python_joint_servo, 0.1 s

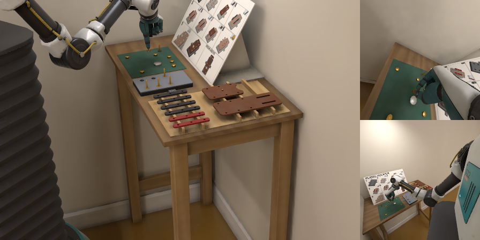R joints 26 7 91 27 -85 -32, 553 -214 76, 1 0 -100, 81 58 0, 0, tips 15 38 125, 16 55 126, 7 44 71, -9 41 63, -21 39 57. Torso joints 438. Base. Camera -893 -1463 851, 69 53 -50, 60 -80 -4
arm.servo_j([0.451, 0.125, 1.587, 0.479, -1.484, -0.551])
arm.gripper.move(0.000)
arm.move_thumb(0.015, 0.038, 0.125)
arm.move_index(0.016, 0.055, 0.126)
arm.move_middle(0.007, 0.044, 0.071)
arm.move_ring(-0.009, 0.041, 0.063)
arm.move_little(-0.021, 0.039, 0.057)
torso.move(0.438)
base.move(0.000, 0.000, 0.000)

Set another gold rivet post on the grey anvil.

arm.servo_j([0.325, 0.288, 1.741, 0.638, -1.494, -0.499])
arm.move_thumb(0.015, 0.040, 0.124)
arm.move_index(0.016, 0.052, 0.125)
arm.move_ring(-0.010, 0.041, 0.063)
